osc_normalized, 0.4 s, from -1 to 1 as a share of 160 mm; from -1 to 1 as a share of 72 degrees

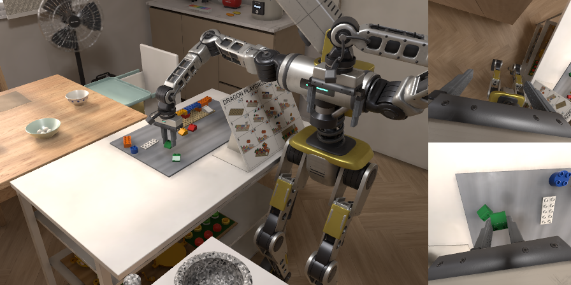R 261 -535 75, 0 0 -100, 17 -99 0, 30. L 308 147 445, 0 0 -100, 0 -100 0, 110. Base. Camera 1193 533 924, -64 -57 -52, -66 75 -1

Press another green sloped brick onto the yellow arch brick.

[-0.499, -0.434, 0.054, 0.000, -0.001, -0.061, 0.63, 0.000, 0.000, 0.000, 0.000, 0.000, 0.000, -1.00, 0.000, 0.000, 0.000]
